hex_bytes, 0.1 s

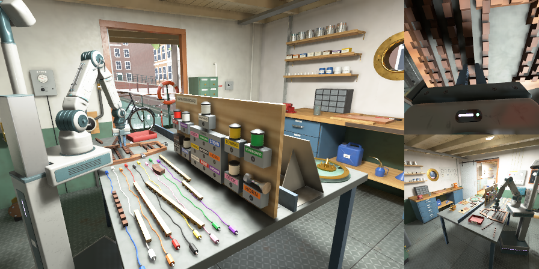R -562 423 1377, 0 100 0, 86 1 51, 15. Base. Camera 1348, -1 25 97, 100 2 0

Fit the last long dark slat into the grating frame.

7FF7FE817800800800FF0800800800
